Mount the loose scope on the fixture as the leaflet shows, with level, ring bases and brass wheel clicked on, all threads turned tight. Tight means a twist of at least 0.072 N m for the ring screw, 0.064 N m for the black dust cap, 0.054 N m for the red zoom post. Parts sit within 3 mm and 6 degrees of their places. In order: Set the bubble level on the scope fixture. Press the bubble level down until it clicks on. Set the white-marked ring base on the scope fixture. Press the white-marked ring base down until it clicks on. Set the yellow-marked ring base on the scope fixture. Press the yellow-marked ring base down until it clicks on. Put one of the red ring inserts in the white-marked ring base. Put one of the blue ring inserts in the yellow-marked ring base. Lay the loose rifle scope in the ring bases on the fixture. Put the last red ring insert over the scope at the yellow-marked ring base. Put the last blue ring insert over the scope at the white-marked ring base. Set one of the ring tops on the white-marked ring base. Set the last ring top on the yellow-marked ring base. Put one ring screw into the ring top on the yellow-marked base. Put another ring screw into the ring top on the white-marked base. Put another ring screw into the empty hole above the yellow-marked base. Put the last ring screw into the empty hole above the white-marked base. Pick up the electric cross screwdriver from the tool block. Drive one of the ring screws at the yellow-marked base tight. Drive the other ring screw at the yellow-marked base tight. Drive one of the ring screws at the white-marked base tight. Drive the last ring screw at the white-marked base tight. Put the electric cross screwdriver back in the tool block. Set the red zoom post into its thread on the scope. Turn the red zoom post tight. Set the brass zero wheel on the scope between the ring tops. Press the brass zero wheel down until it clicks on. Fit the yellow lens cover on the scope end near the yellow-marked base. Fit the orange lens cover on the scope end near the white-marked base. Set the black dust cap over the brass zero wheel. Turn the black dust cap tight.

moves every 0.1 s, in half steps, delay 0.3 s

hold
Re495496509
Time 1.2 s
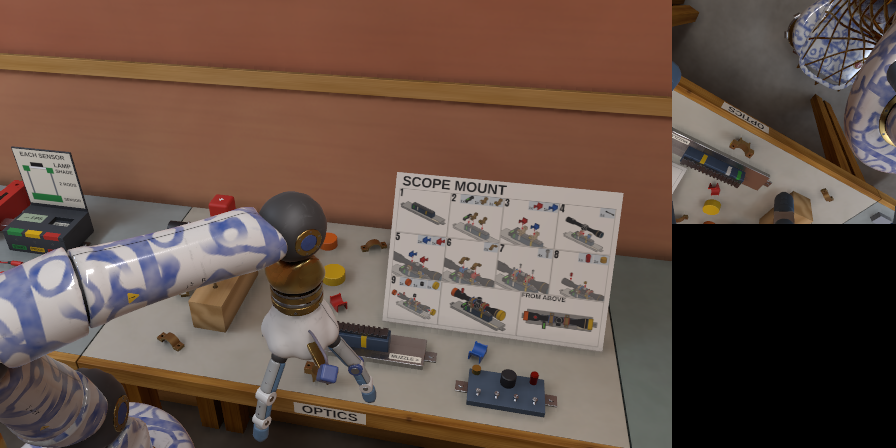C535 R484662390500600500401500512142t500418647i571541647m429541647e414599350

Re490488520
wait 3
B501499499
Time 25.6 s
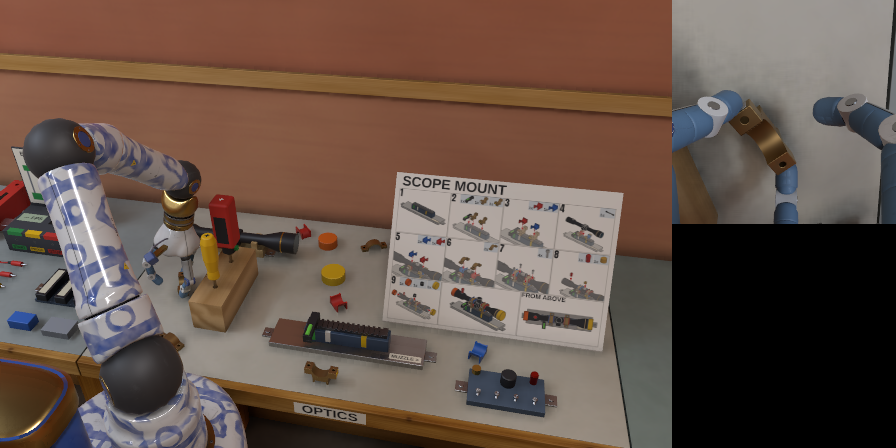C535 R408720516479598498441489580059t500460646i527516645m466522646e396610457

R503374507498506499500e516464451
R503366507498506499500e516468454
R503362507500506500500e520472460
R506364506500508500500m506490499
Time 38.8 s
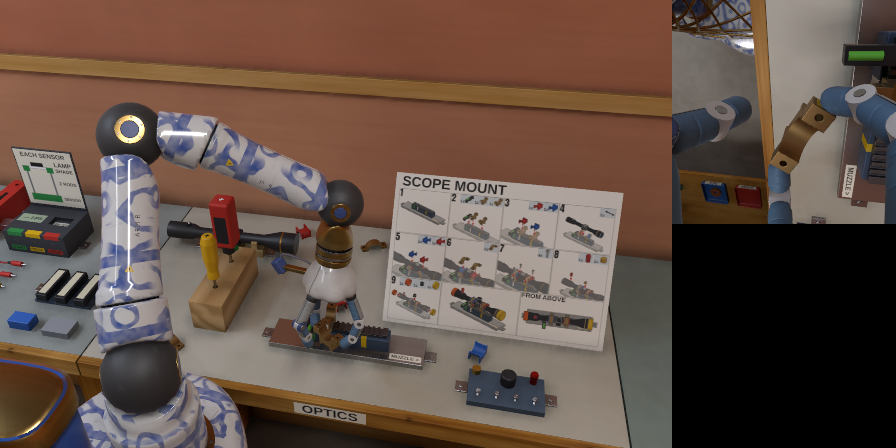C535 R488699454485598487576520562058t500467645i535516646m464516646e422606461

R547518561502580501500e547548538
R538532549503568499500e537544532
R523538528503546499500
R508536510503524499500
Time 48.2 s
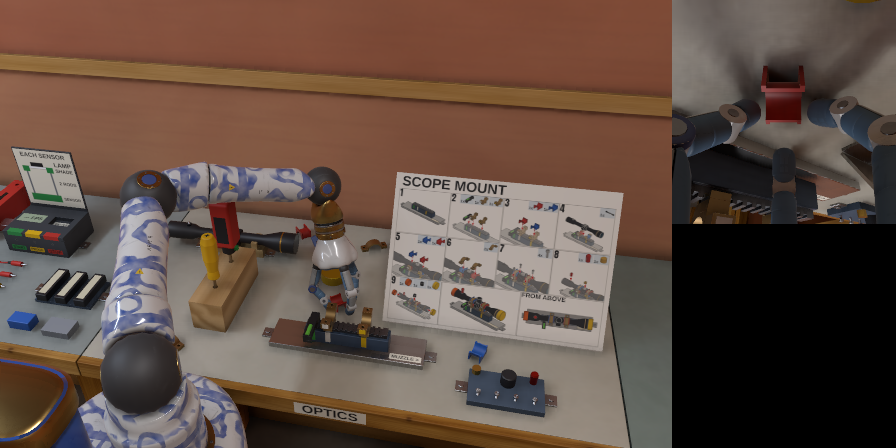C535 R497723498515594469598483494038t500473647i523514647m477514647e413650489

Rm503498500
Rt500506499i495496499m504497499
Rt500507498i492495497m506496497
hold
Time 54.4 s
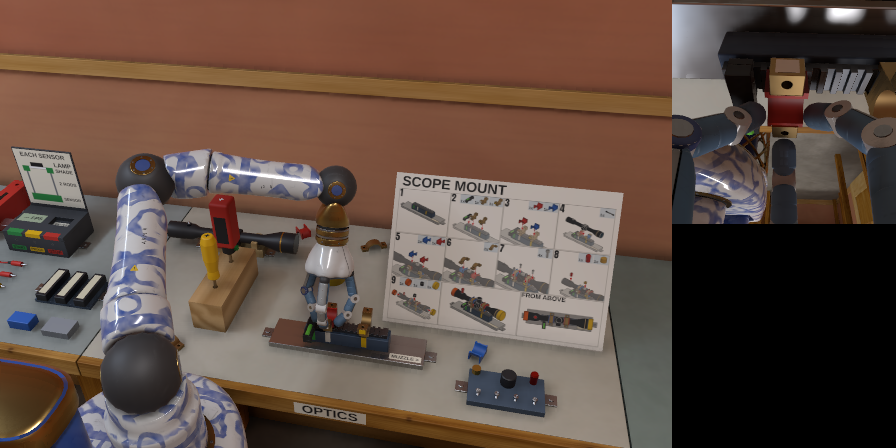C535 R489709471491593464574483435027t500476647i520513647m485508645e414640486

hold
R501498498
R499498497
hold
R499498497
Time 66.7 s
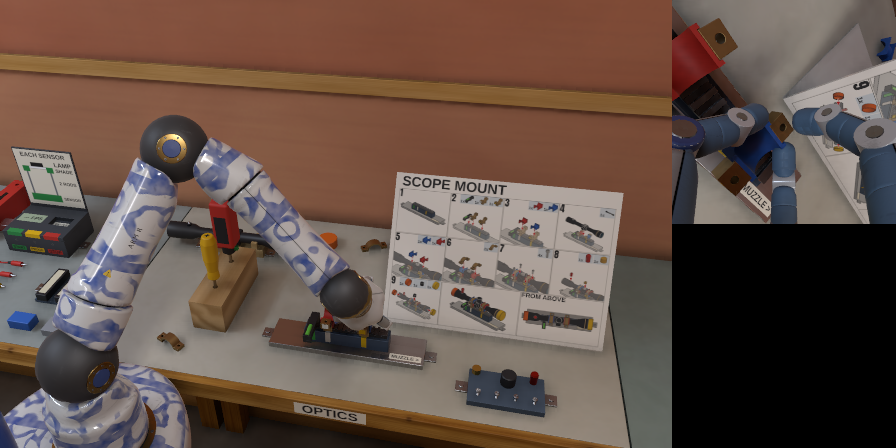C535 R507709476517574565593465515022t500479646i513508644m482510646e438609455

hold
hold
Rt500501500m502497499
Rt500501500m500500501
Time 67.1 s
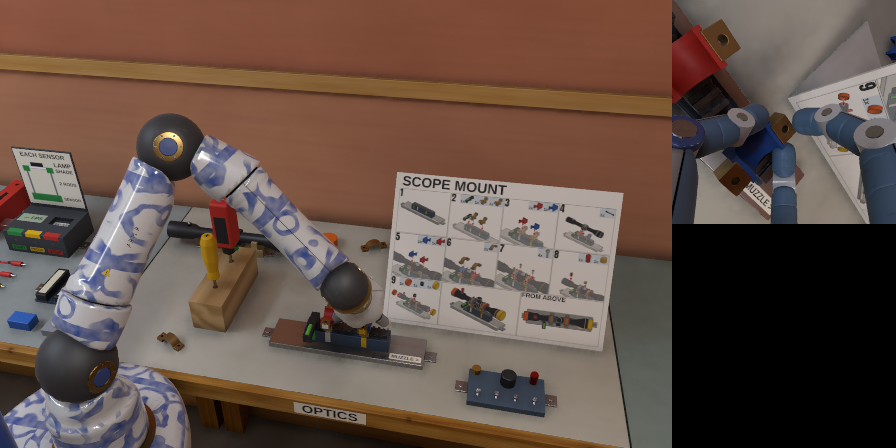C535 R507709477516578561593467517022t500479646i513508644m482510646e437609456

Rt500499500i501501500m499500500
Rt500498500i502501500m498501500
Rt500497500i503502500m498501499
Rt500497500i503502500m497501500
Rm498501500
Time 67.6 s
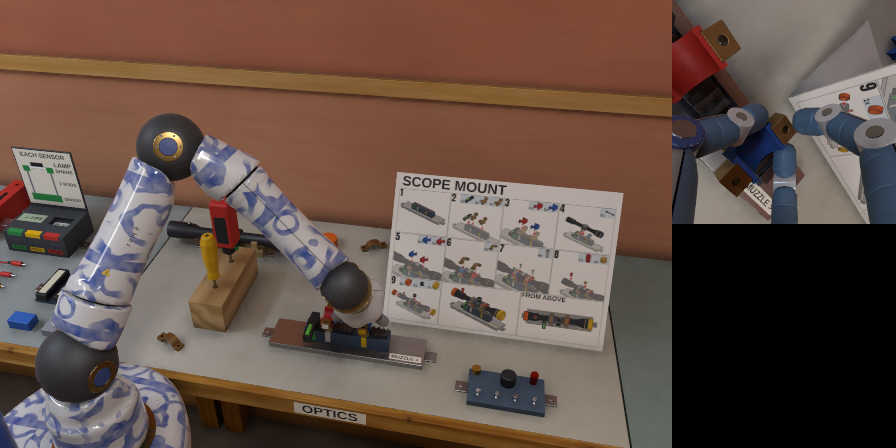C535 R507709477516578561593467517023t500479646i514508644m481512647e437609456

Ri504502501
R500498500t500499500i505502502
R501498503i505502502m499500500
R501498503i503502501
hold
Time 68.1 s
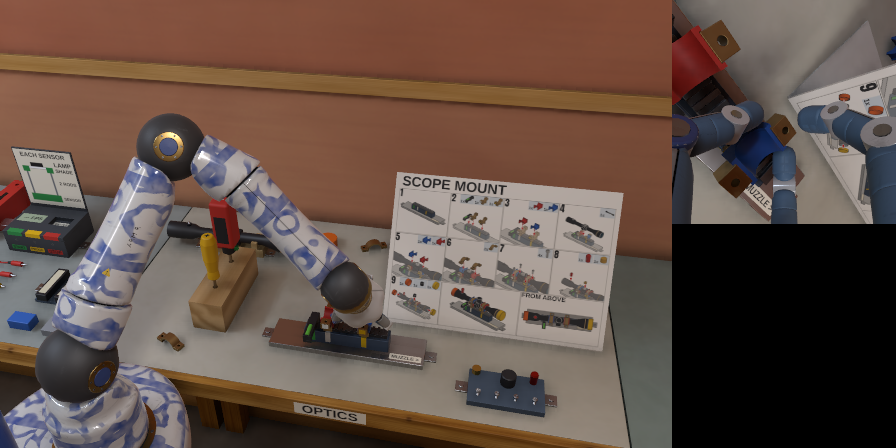C535 R507709477516578561593467517030t500475646i517510644m479513646e437609456

Ri501501500
hold
hold
R500484500t500494500i505503500m495503500
R499472502t500488500i510506500m490506500
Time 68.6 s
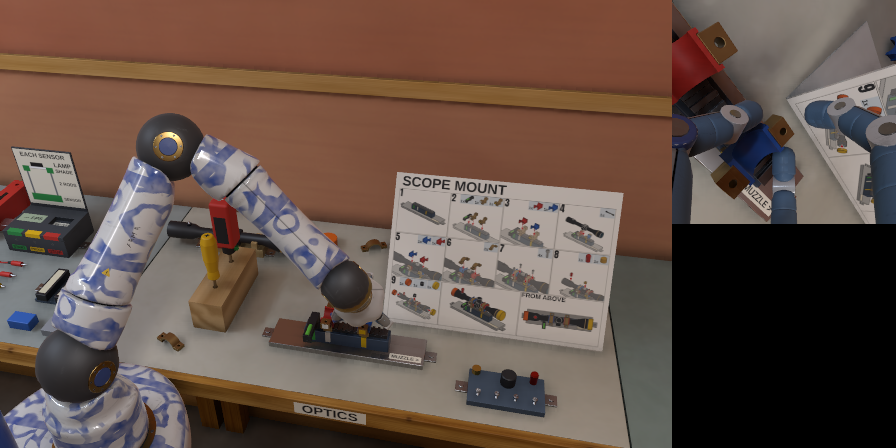C535 R507709477516578561593467517035t500475646i522513646m478513646e437609456

R493470515497498501500
R484478535t500494500
R467484569495500501500
R454490598491502504500e439492526
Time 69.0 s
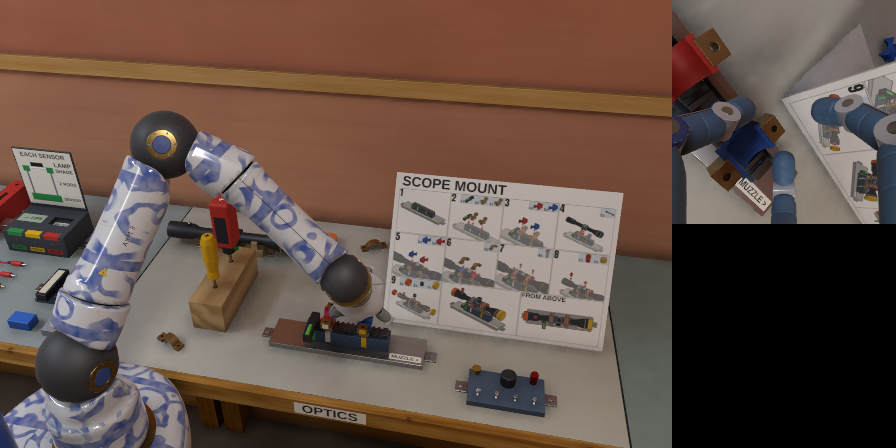C535 R507706477516578561593467517049t500467646i528516646m472516647e435607455

R444492618486500503500e431498535
R438494624484500504500e432504538
R435494622482500506500e433514544
R431496620480500506500
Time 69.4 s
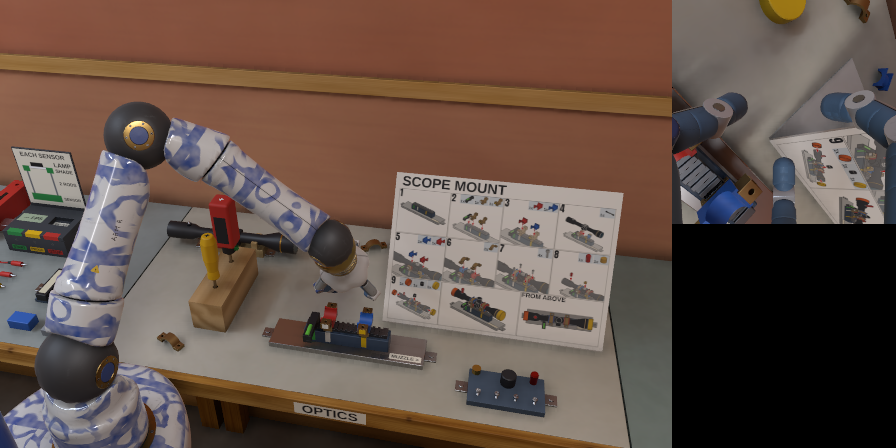C535 R500703493515581556593470519058t500463646i532519646m468519647e426604458

R432498615478500505500
R433500606478500505500
R441502588480502506500
R444502576480502506500e465546546
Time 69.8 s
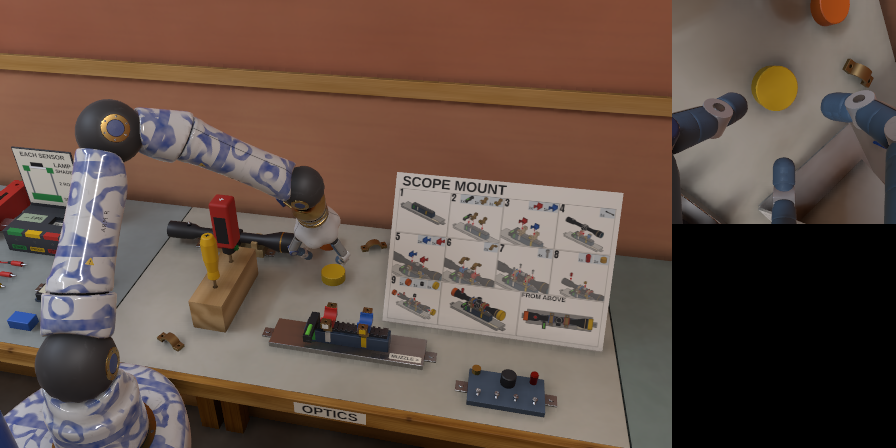C535 R488702516512588546594475522058t500463646i532519646m468519647e412607467

R428504576477500507500e463552545
R407506579474500508500e462556543
R390508569471500508500e459552536
R379508553471500508500e459546529
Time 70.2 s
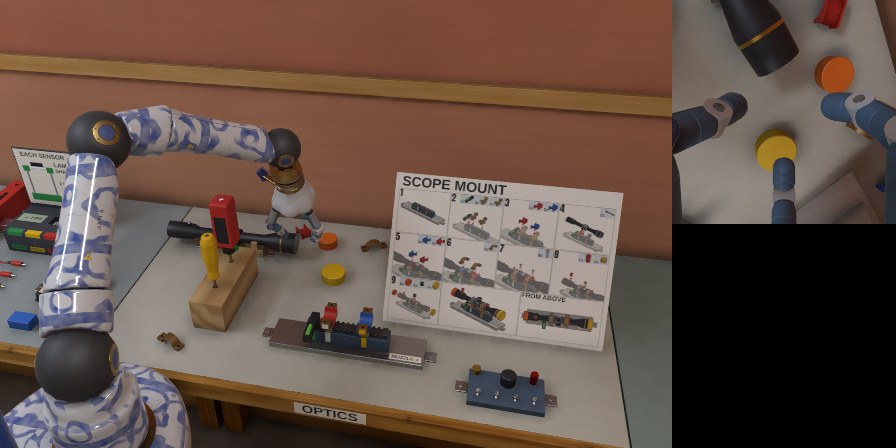C535 R473702537508595529595484526058t500463646i532519646m468519647e403616477

R378510531474500508500e457532516
R388510514480500506500e458522507
R415506504485500505500
R446504500491500504500
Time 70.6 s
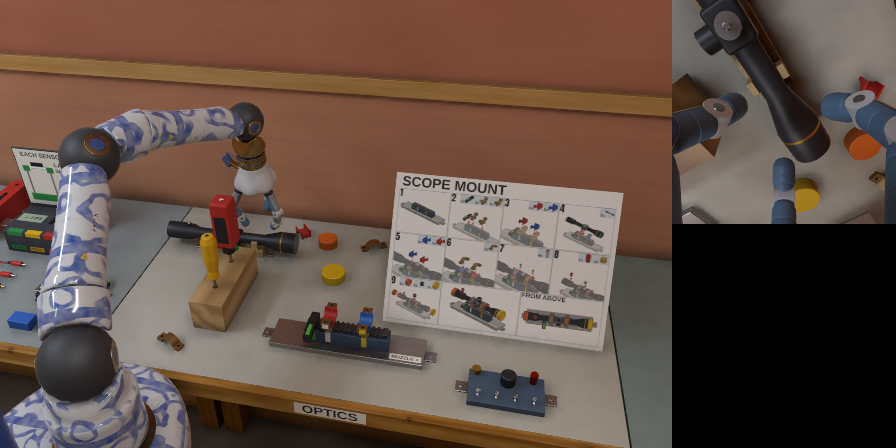C535 R450704550503600509596494528058t500463646i532519646m468519647e394627485

R475502499
hold
hold
hold
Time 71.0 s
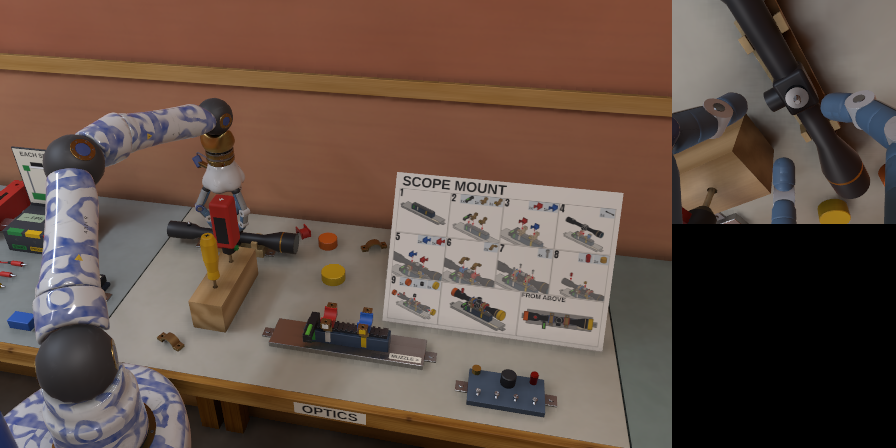C535 R434705551501600499596499528058t500463646i532519646m468519647e386631486

hold
R502512504
R504526505502500501500
R505538503
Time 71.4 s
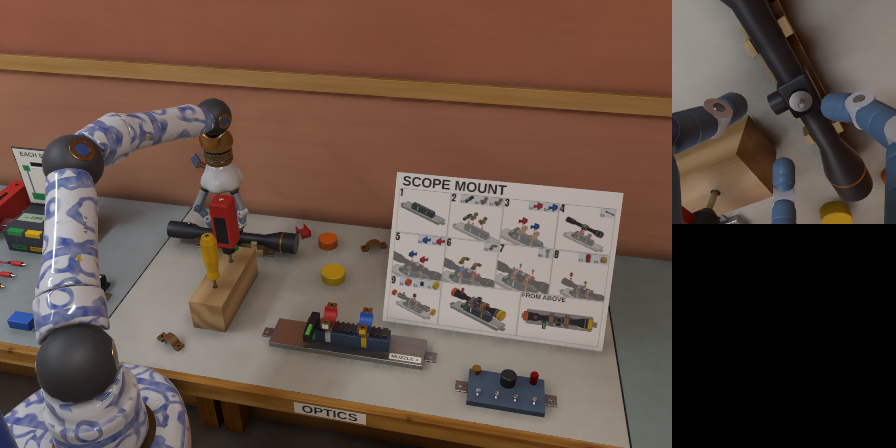C535 R433705551500600499596500528058t500463646i532519646m468519647e386631486

R503542499
R502540501
R500532500
R500518500
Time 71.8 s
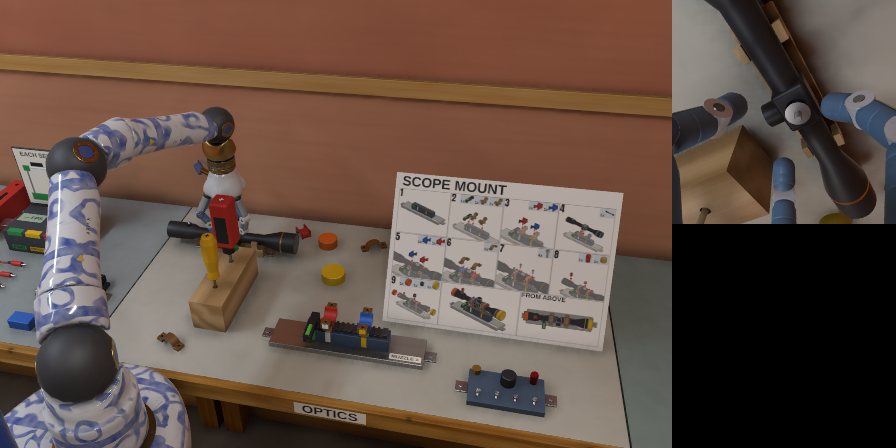C535 R434711551500600500596500528058t500463646i532519646m468519647e387632487

hold
hold
hold
hold
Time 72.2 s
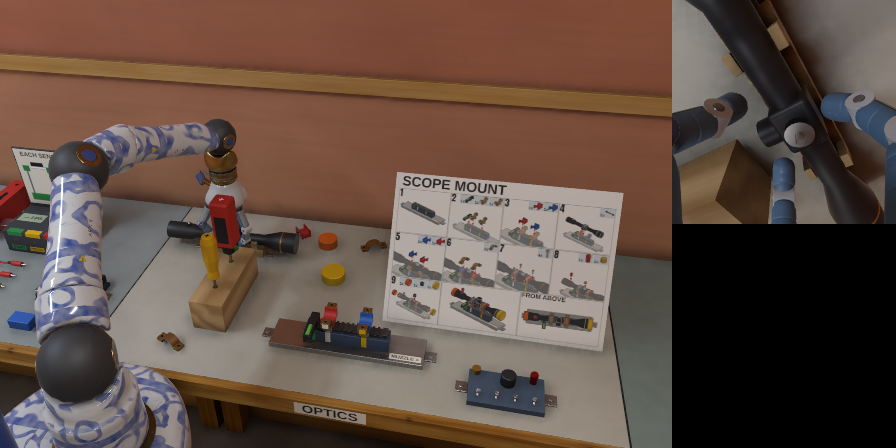C535 R434717551500600500596500528058t500463646i532519646m468519647e387635488

Rt500503500i498499500m502499500
Rt500505500i496498500m504498500
hold
Rt500505500i496498500m504498500
Rt500505500i497498500m504497500
Rt500505500i496497500m504497500
Rt500505500i501500500m504498500
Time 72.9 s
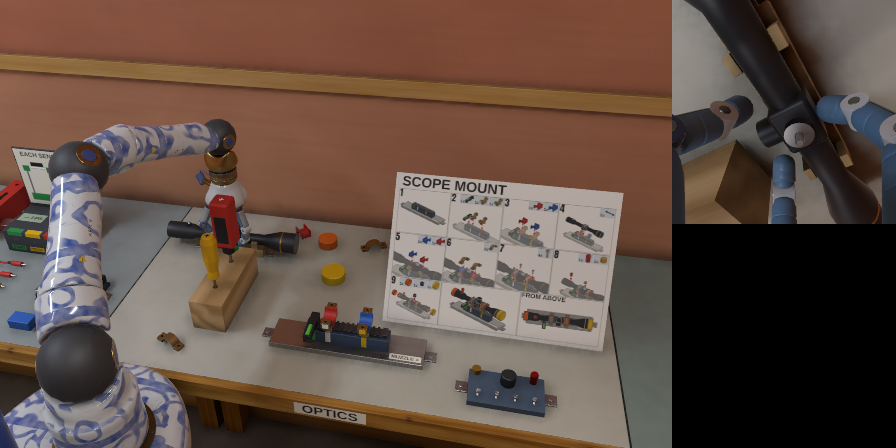C535 R434717552500600500596500528050t500468646i529517646m471517646e387635488

Rt500505500m504498500
Rt500505500m504498500
Rt500505500m504498500
Rt500505500m504498500
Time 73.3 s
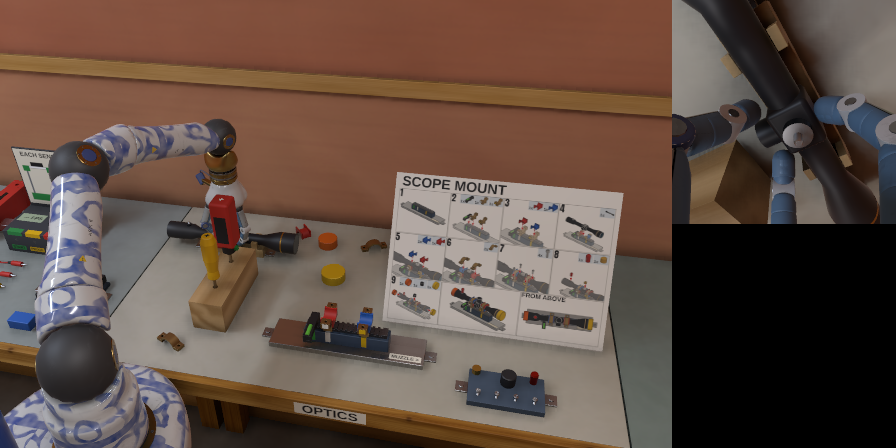C535 R434717552500600500596500528042t500474646i528516647m475514646e387635488

Rt500499500m504498500
Rm504497500
Rm504497500
Rm505497500
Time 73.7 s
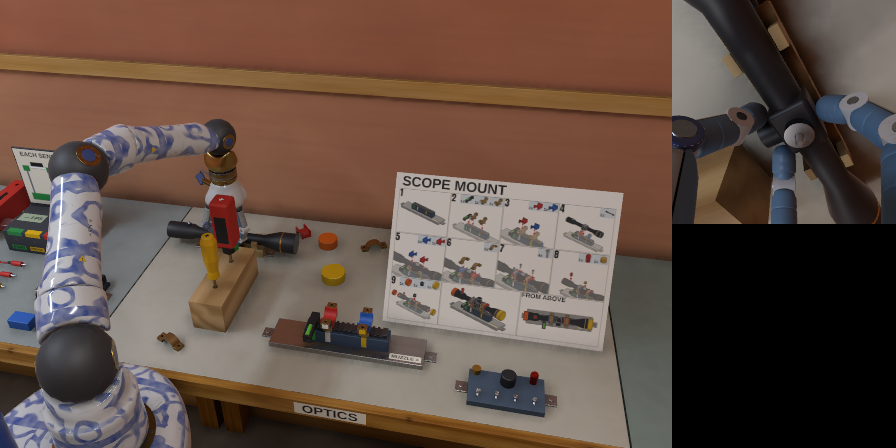C535 R434717551500600500596500528036t500479647i529517647m480512647e386635488

Rm505498500
Rt500504499i496498499m505498498
Rt500512495i485492494m515492491
Rt500519491i475486489m524487484
Rt500513494i480489492m519490488
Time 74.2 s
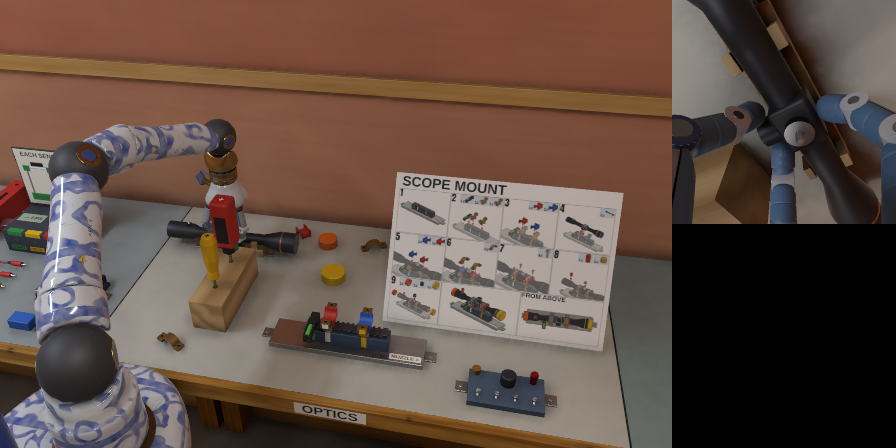C535 R434717551500600500596500528035t500476647i530517647m483509647e387635488

R500498500i479489492
Rt500513494i477488490m521490487
Rt500515493i474487488m523488485
Rt500516492i473486487m524488484
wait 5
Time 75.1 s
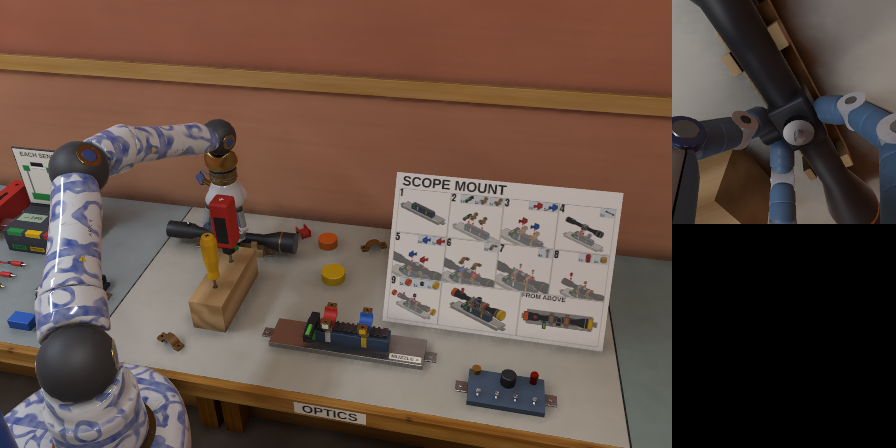C535 R434717551500600500596500528027t500483645i528515646m485507646e386635488

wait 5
R500496500
Rt500515492i472487487m525489484
hold
hold
R500488500
R502476501
R502456501
R502438501e502482492
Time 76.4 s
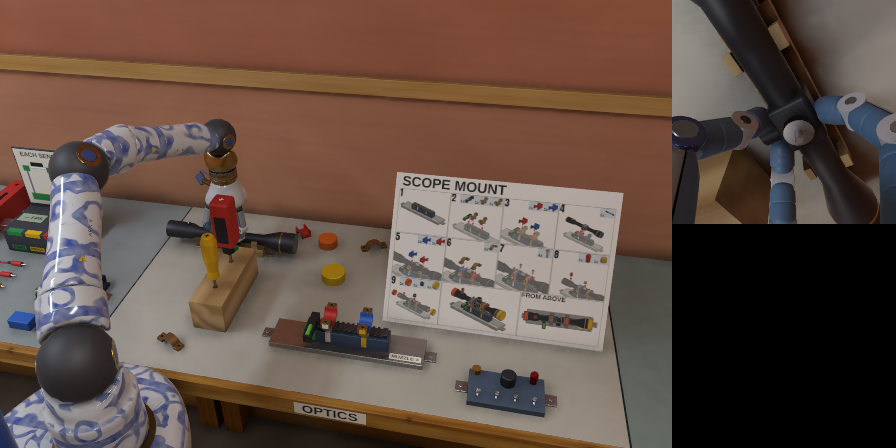C535 R434717551500600500596500528027t500483644i528515646m485507646e387635488

R502416504e507480493
R501398505t500514493i474484486m526490483
R503386507
R503384507497500501500
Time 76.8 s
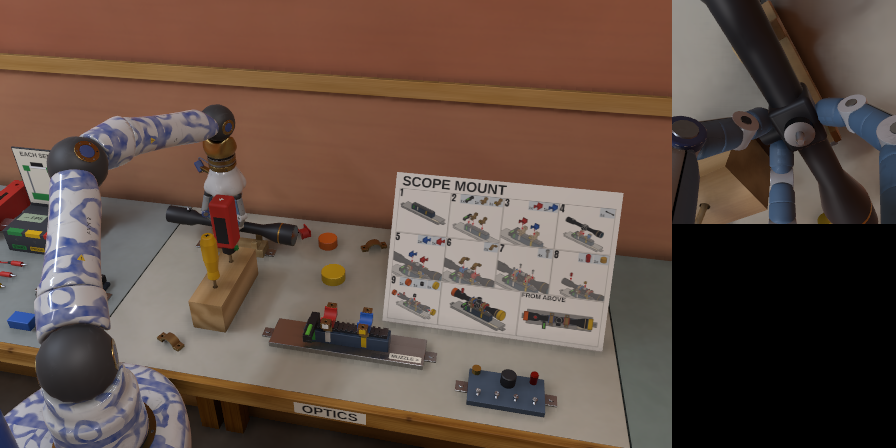C535 R434707552500600500596500528027t500483644i526517646m485507646e387632487

R503386507
R505388503
R515392491
R530402474
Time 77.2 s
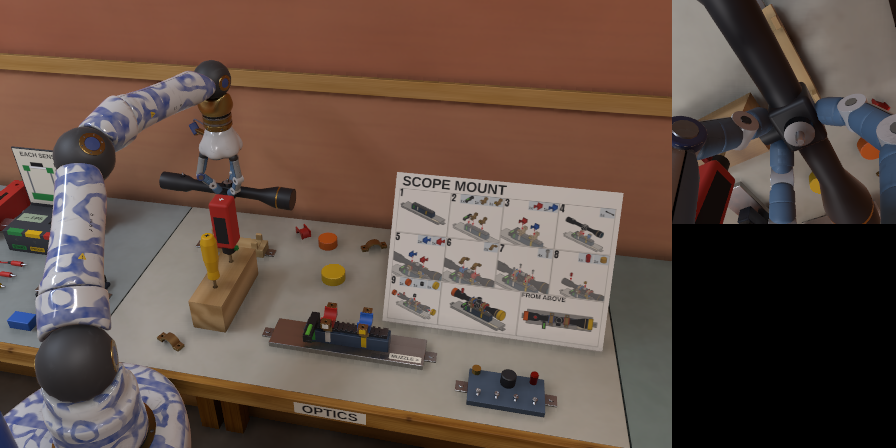C535 R435683554500600499596501528027t500483644i527516646m485507646e392627485

R547430449499500502500m526491483e521474480
R560460429497500501500e498464473
R567482417
R572492413
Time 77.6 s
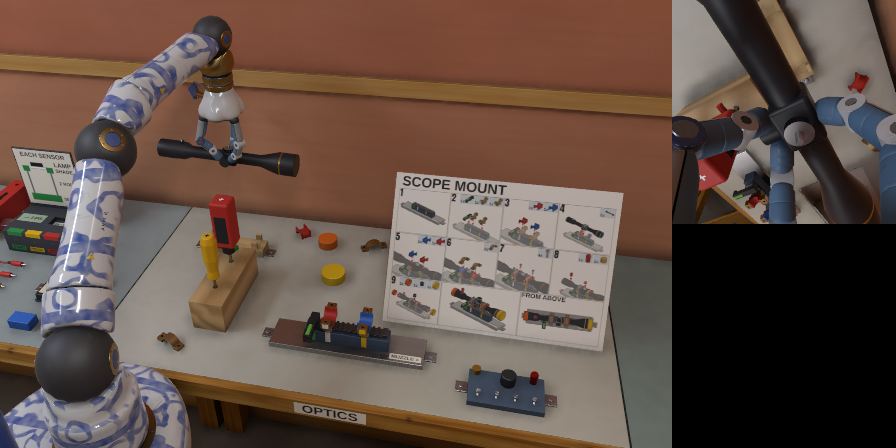C535 R438664552500600499596501528027t500483644i527516646m485507646e402623483

R573498411
R569500413498500499500
R570498412
R572498413497500501500i473484486m527492483e516482477
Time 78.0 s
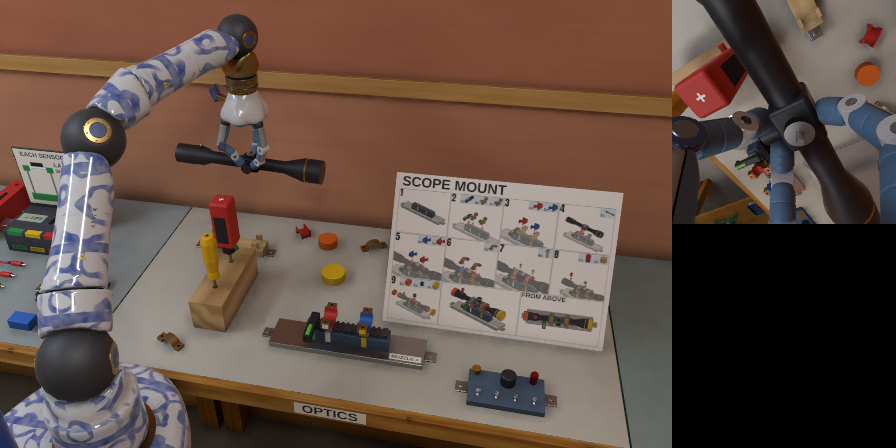C535 R453659533499600498596502528027t500483644i527516646m485507646e401615476

R573498411
R572498413
R570496412498500499500
R570496412
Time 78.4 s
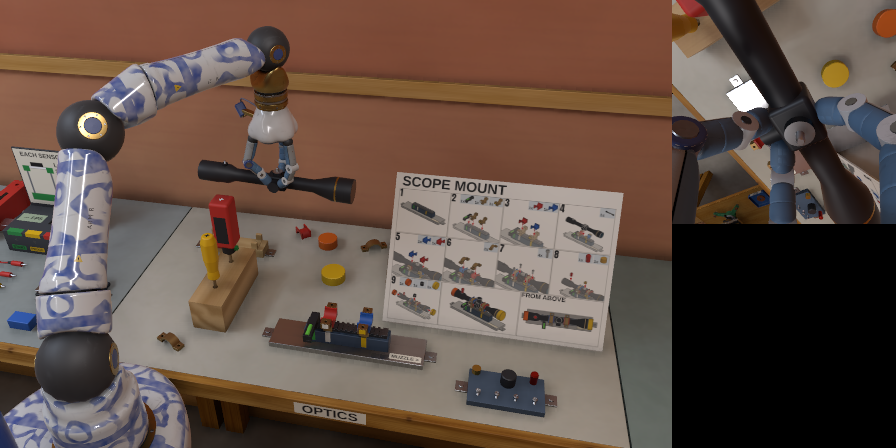C535 R466659517498600497596503528027t500483644i527516646m486507646e404609470

R572498413497500498500
R569500413e537498490
R564516417
R555534426
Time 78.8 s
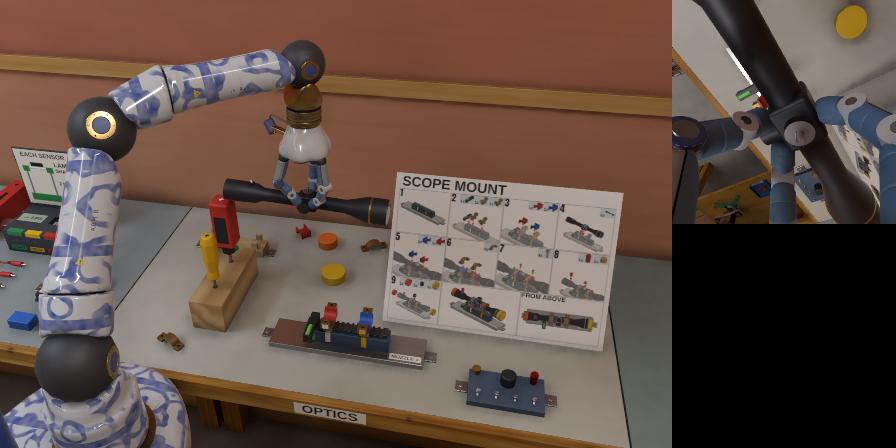C535 R483659496498600496596503528027t500483644i527516646m486507646e410605465

R538556441t500513494i473485486m527492483
R520574460
R506582475
R500586484e500516519
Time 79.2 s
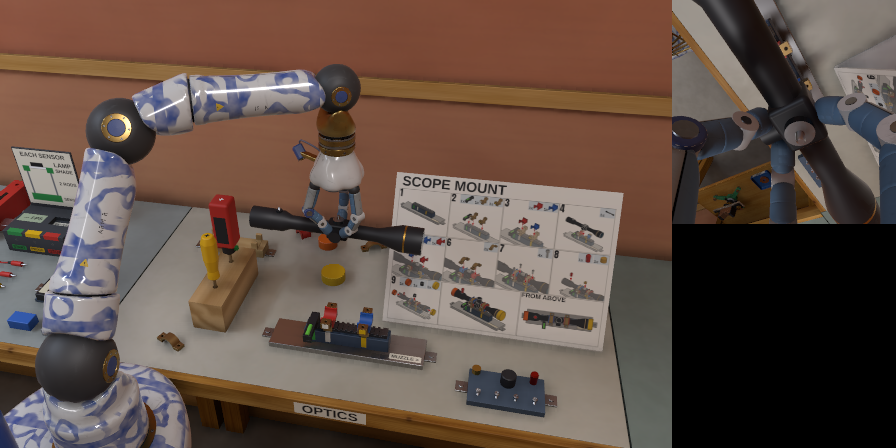C535 R496665479498600495596503528027t500483644i527516646m486507646e418605462

R497586489
R495582490498502499500
R496574488
R496562491500500500500
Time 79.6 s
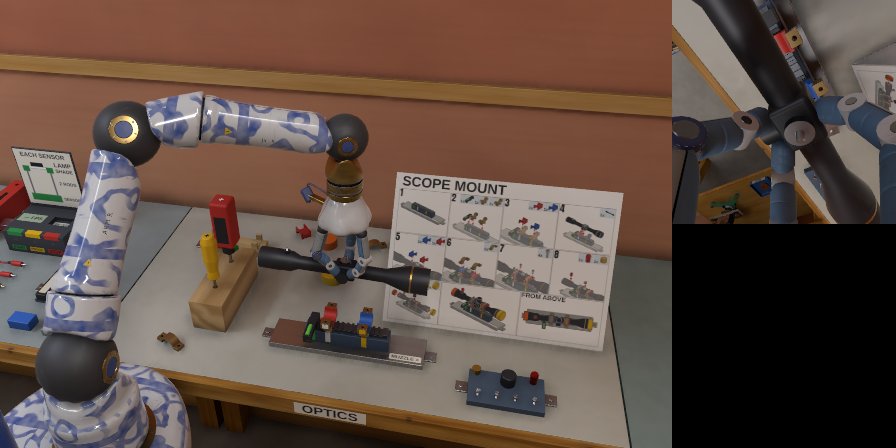C535 R498683473498600495596503528027t500483644i527516646m486507646e419607464

R499542495
R499524497
R498508499
hold
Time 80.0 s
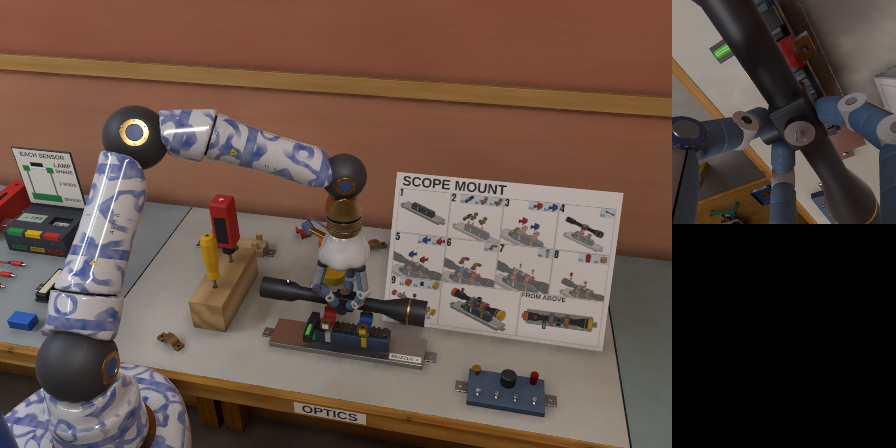C535 R497699471498600494596504527027t500483644i527516646m486507646e421611468

hold
hold
R504504500501498498500
R506510501504496498500
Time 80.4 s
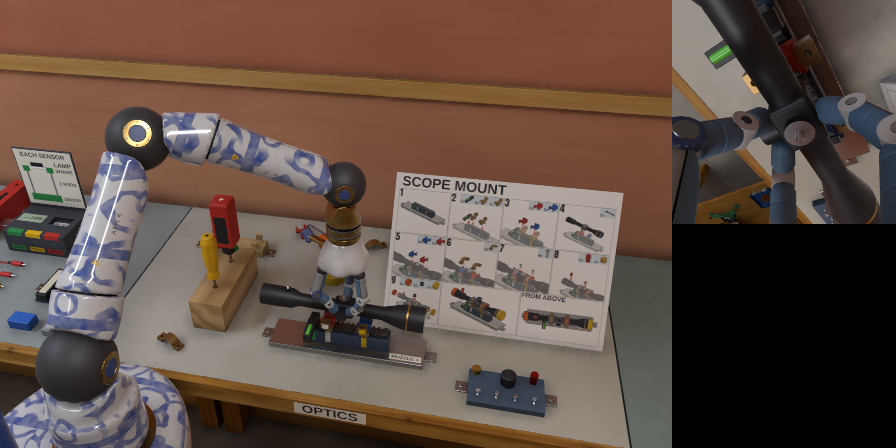C535 R497701471498600494596503527027t500483644i527516646m486507646e421611469

R503516502
R502518501501498498500
R502516501
R500512500
R498506499
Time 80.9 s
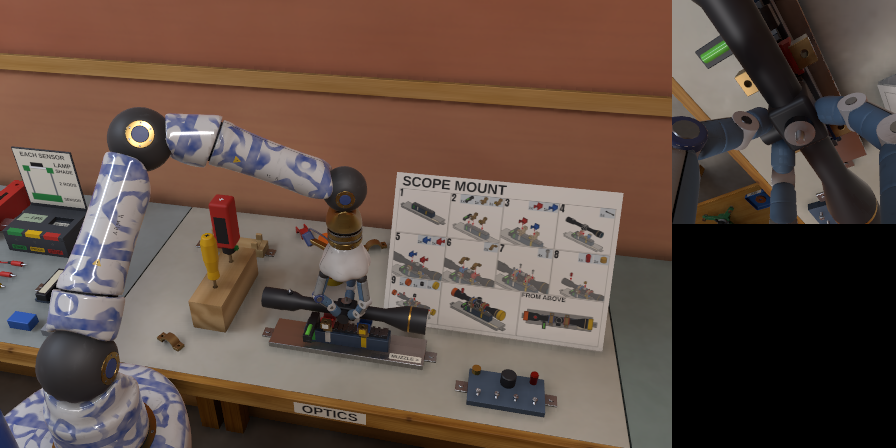C535 R497703471499600495596502529027t500483644i527516646m486507646e422612469

Rt500512494i472485485m528493483
hold
hold
R500500500t500506497i485492494m514495492
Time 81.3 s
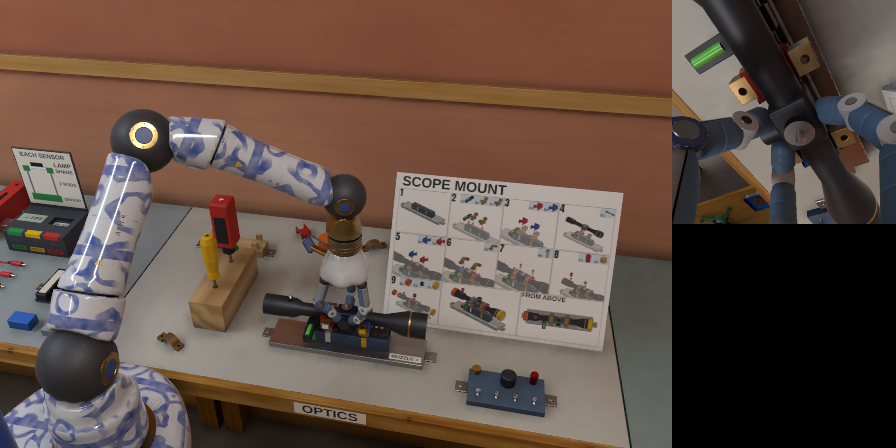C535 R498706471500600495595502530027t500483644i527516646m486507646e423613470

Rt500501500i499500500m500499500
Rt500499500i501500500m499501500
R501500503t500499500i501501500m499501500
Rt500498500i501501500m499502500
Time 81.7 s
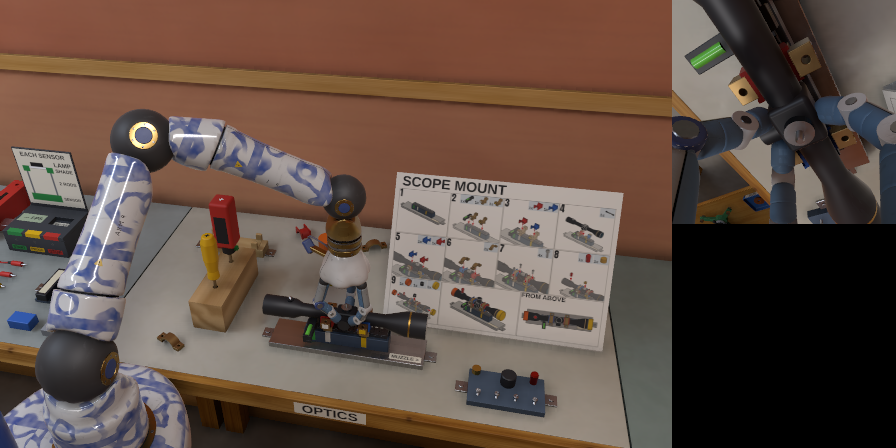C535 R498707471500600495595502530027t500483644i528516646m486507646e423613470

Rt500497500i502501500m498502500
Rt500487501i507504500m488509500
R500500500t500484501m485511500
Rt500485501i504502500m485512500
Rt500492501i500500501m491507500
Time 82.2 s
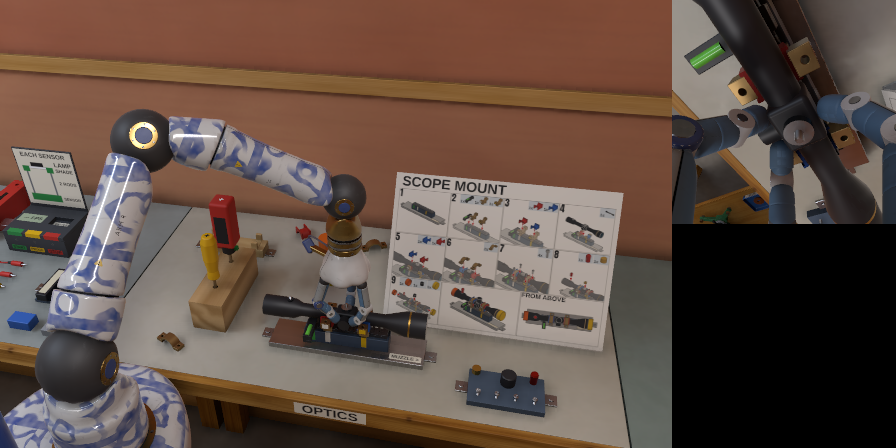C535 R498707471500600495595502530033t500480645i530517646m483508646e423613470

Rt500499501i498499501
R500498500t500502500i496498500m501499500
R499496502i496498500m503497501
R501496503t500502500i496497500
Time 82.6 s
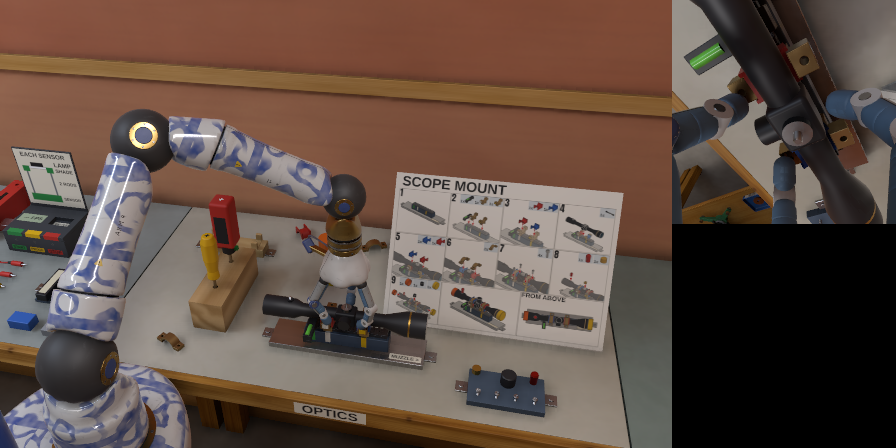C535 R498707472500600495595502530059t500464646i535520646m469518646e423613470

R501496503i497498500e499504506
R502496501
R499494502m501500500
R499494502
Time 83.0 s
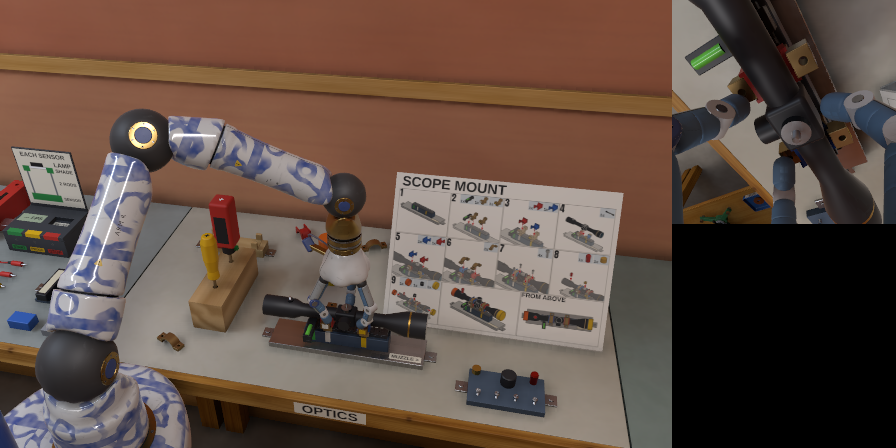C535 R498706472500600495595502530055t500465646i531518647m469518647e423613470

hold
hold
hold
hold
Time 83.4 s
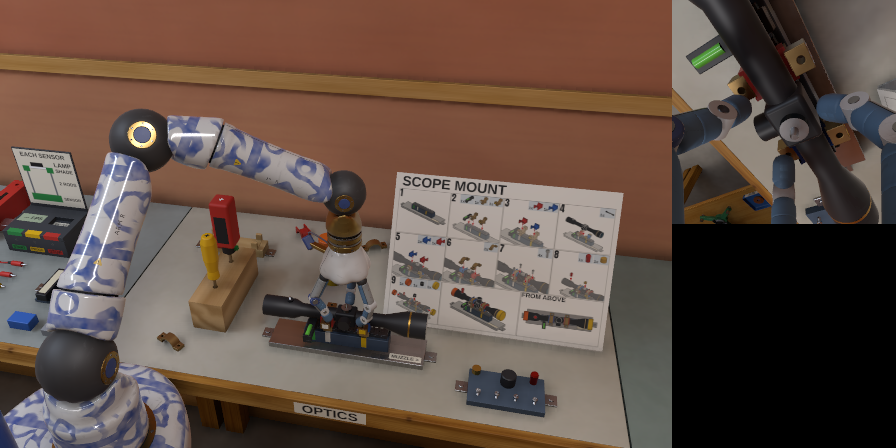C535 R498705472500600495595502530052t500466646i530517647m470517647e422613470

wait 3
R500486500t500501500i498499500m502499500
R500470500t500509498i488493496m512493496
R499460502500498500500t500502500i498499500m502499500
R497464512498494499500t500507498i490495497m510494497
R486482546498484496500t500497501i504502502m496502502
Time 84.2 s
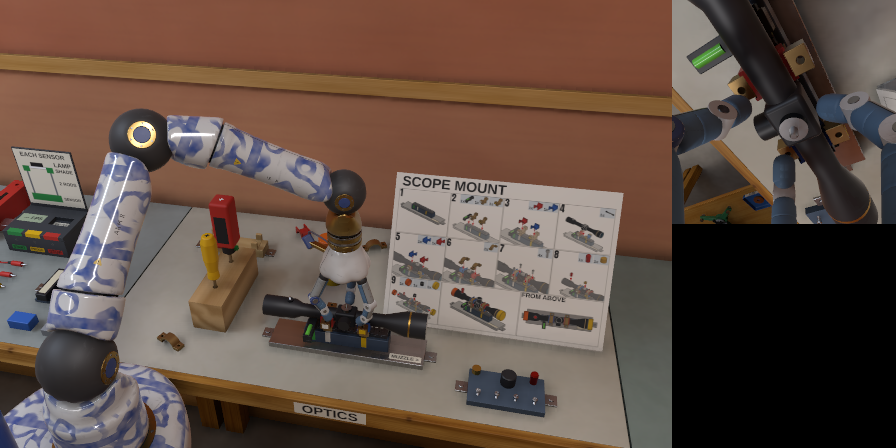C535 R498704472500600495596502530051t500466646i529517647m471517647e422612470

R476500581495474492500t500498501
R467516608493464489500e458522535
R463524623492456486500e452530541
R461526626494448482500i501501500e450528535
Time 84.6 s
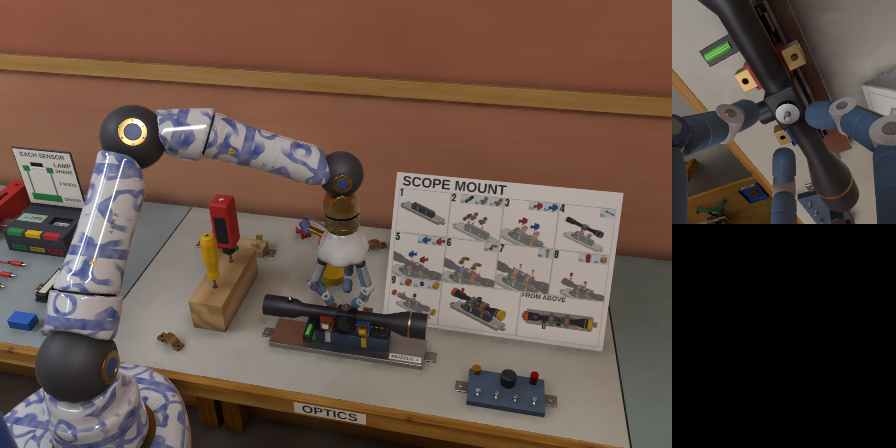C535 R497697476501600495594501535035t500472645i522513645m478513645e419610469

R461526626495444481500e452526529
R460528623499442478500e456524527
R461528626501440479500e458526523
R461526626504438479500
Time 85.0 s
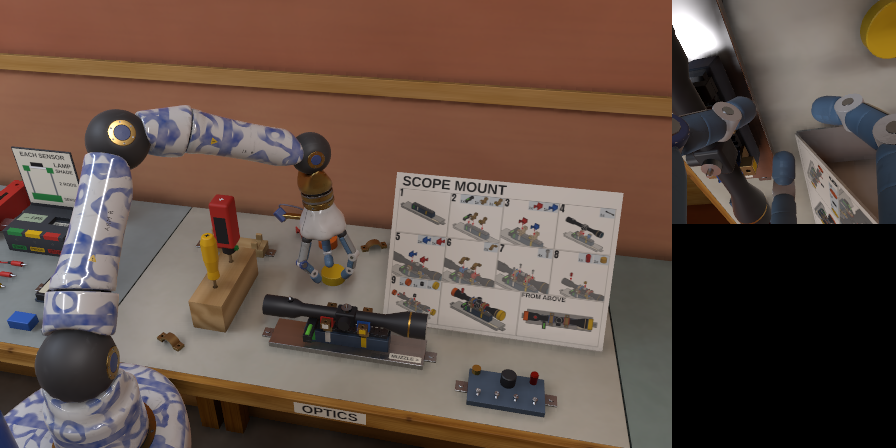C535 R490702501514599491578495562045t500469647i527515647m473515647e410616476

R463526623505440480500
R462528620507444481500
R464526621509450482500
R467524616509458485500
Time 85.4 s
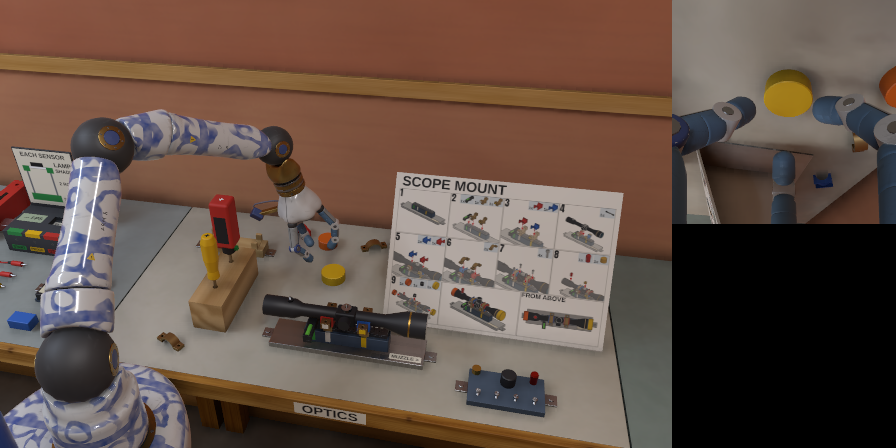C535 R482707528530595500543486589046t500469647i527516647m473515647e401622482

R471522602509466489500
R479516576507476493500
R487510548505486496500
R496504521
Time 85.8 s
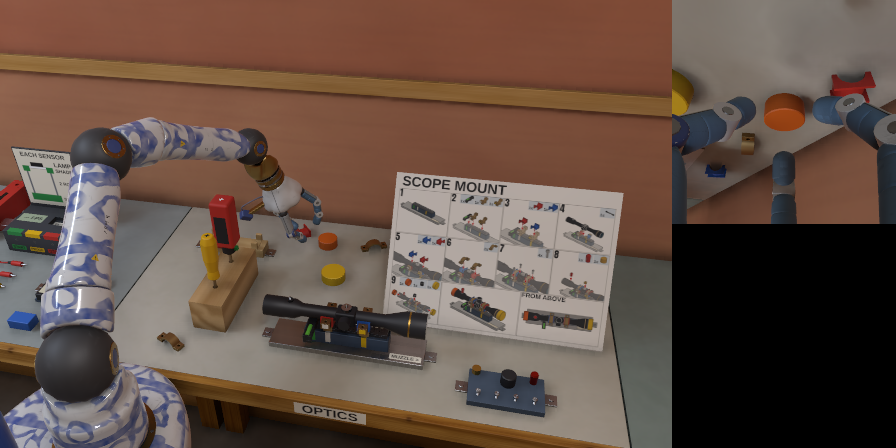C535 R474713553539591516506480598046t500469647i527516647m473515647e398629486

hold
hold
hold
hold
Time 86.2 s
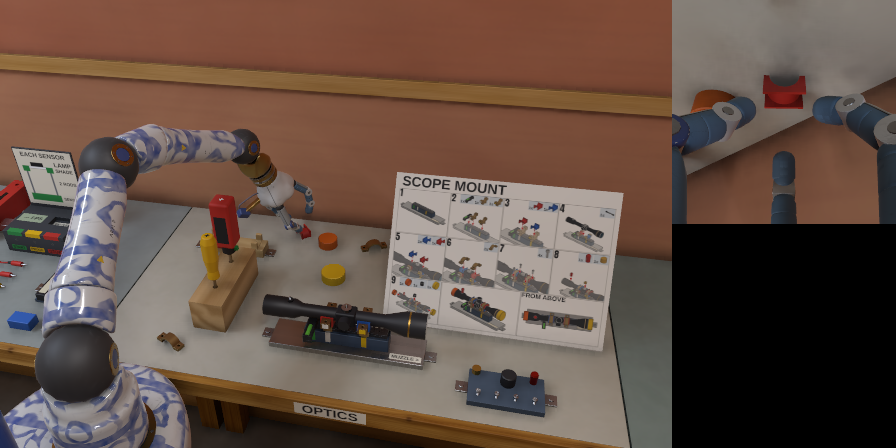C535 R471715565540589524494477597046t500469647i527516647m473515647e399634489

hold
hold
R502498501
hold
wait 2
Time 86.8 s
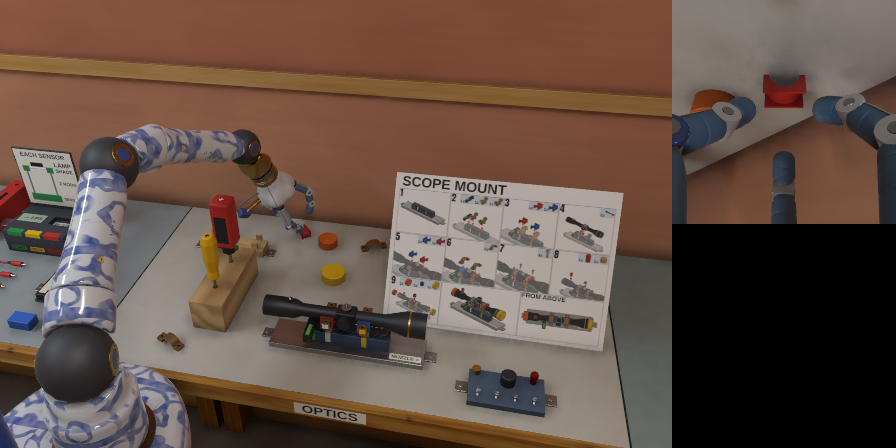C535 R471715565540588524494477597046t500469647i527516647m473515647e399634489

R504510500
R510520504500502500500e501520510
R514530508
R514534511500502500500
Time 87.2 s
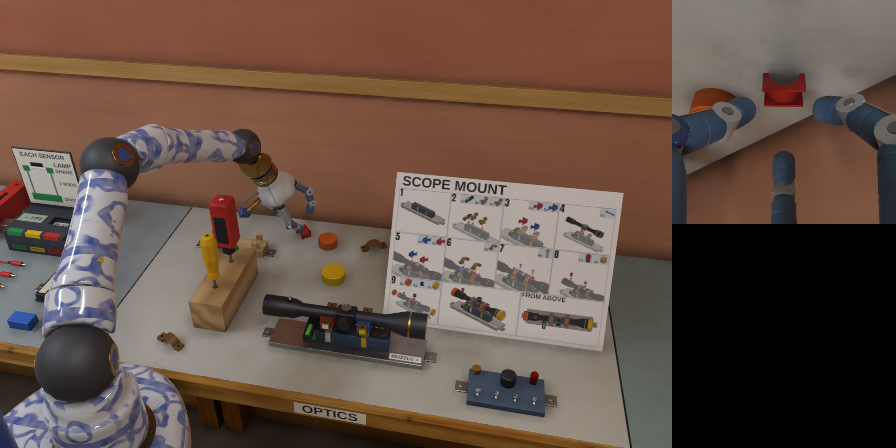C535 R472715566540588524494477597046t500469647i527516647m473515647e400634489

R515532507
R511524505
R505512503
hold
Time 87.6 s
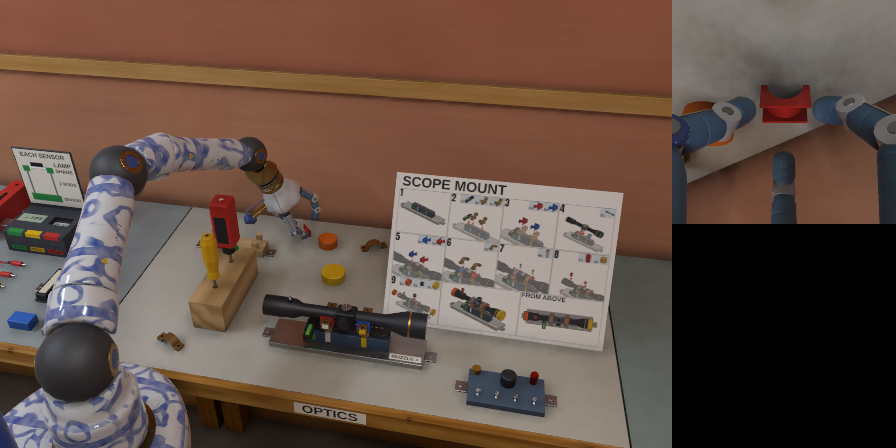C535 R474721567540589523495477597046t500469647i527516647m473515647e401639492

hold
Rt500505501i495497500m506497500
R502500501t500510501i490494500m510494500
Rt500511500i489494500m510494500
Rt500504499i494497498m506497498
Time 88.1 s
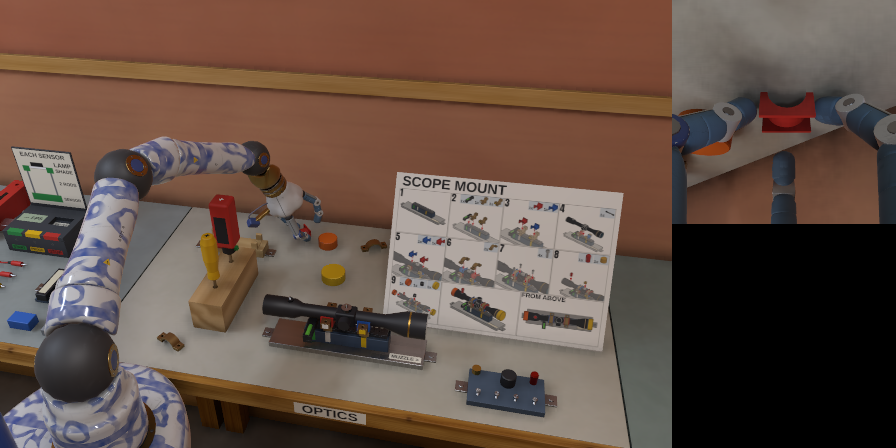C535 R476724567541589523495477597045t500470646i527516647m473515647e403642493

Rt500504498i494496497m506496497
Rt500505498i495495497m506497497
Ri496496499
Rt500504499m502499500
